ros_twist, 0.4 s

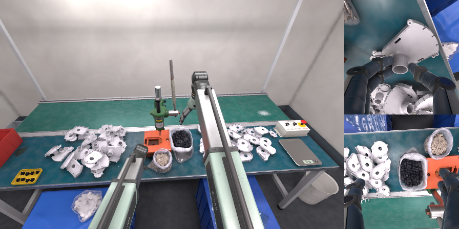R 682 -170 332, 0 0 -100, 0 100 0, 126, tips 0 -75 146, 12 74 147, -12 74 147. L 621 196 38, 27 33 -90, -78 63 0, 23, tips 0 19 146, 12 -21 146, -12 -21 146. Camera 46 -6 901, 77 -5 -63, -7 -100 0

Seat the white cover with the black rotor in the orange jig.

right_twist: {linear: {x: 0.003, y: 0.000, z: 0.000}, angular: {x: 0.02, y: 0.00, z: -0.02}}
right_gripper: {position: 0.119}
right_thumb: {thumb_x: 0.000, thumb_y: 0.027, thumb_z: 0.000}
right_index: {index_x: 0.000, index_y: -0.030, index_z: 0.000}
right_middle: {middle_x: 0.000, middle_y: -0.030, middle_z: 0.000}
left_twist: {linear: {x: 0.000, y: 0.000, z: 0.014}, angular: {x: 0.00, y: 0.00, z: 0.00}}
left_gripper: {position: 0.005}
left_thumb: {thumb_x: 0.000, thumb_y: -0.035, thumb_z: -0.017}
left_index: {index_x: 0.000, index_y: 0.025, index_z: -0.012}
left_middle: {middle_x: 0.000, middle_y: 0.025, middle_z: -0.011}
